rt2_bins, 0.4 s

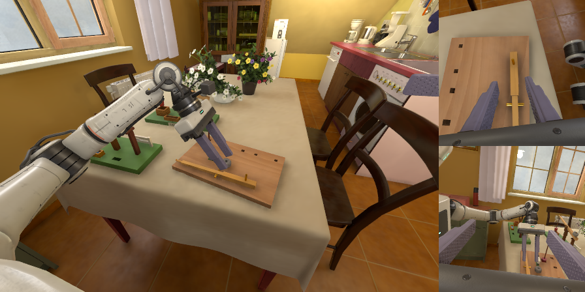R 375 -113 355, -1 100 -7, 100 1 -1, 128. L 492 165 98, 7 -54 -84, -100 -10 -2, 48. Base. Camera 150 35 418, 73 32 -60, 40 -92 0

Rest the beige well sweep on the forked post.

0 128 128 128 128 128 128 0 128 117 121 131 133 110 160 128 128 128
